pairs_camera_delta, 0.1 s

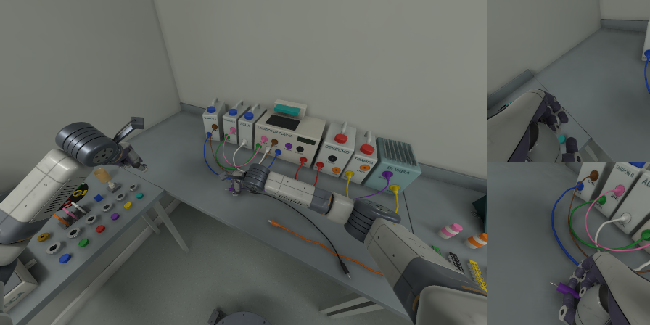R -46 123 706, -29 75 60, -16 -65 74, 0, tips 18 38 105, 18 58 107, 6 44 64, -9 41 57, -22 41 52. L -340 11 553, 21 57 80, 67 51 -54, 13, tips 17 -27 106, 17 -67 107, 7 -43 74, -10 -40 66, -21 -39 59. Base. Head 0 43. Camera 581, 0 -73 -68

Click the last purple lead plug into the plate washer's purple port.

R: position x=+3 y=-18 z=-14 rotation rx=-3.2 ry=+5.3 rz=+4.3 grip=+1 thumb thumb_x=+4 thumb_y=+27 thumb_z=-20 index index_x=+7 index_y=-27 index_z=-23 middle middle_x=+0 middle_y=+0 middle_z=+0 ring ring_x=-1 ring_y=+0 ring_z=+0 little little_x=+0 little_y=+0 little_z=+0 | L: position x=+0 y=+0 z=+0 thumb thumb_x=+0 thumb_y=+0 thumb_z=+0 index index_x=+0 index_y=+0 index_z=+0 middle middle_x=+0 middle_y=-1 middle_z=+0 ring ring_x=+0 ring_y=+0 ring_z=+0 little little_x=+0 little_y=+0 little_z=-1 | base forward=+0 left=+0 turn_left=+0.0
